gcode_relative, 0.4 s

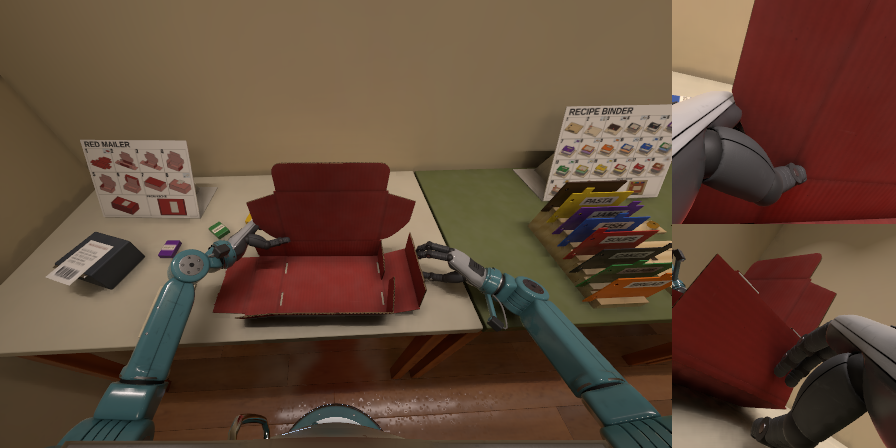R 464 -221 45, 34 76 -56, 40 42 82, 45, tips 15 17 125, 21 77 126, 4 76 125. L 519 131 85, 14 -88 -45, -99 -12 -6, 0, tips 19 -42 123, 21 -53 126, 4 -53 125. Base. Head 0 48. Camera 137 -1 566, 67 0 -74, 0 -100 0

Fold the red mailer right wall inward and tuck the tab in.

T1 G91 G1 X-2.2 Y31.2 Z2.3 A0.3 B-0.8 C0.4 S44.9
T2 G91 G1 X-0.4 Y0.4 Z-0.2
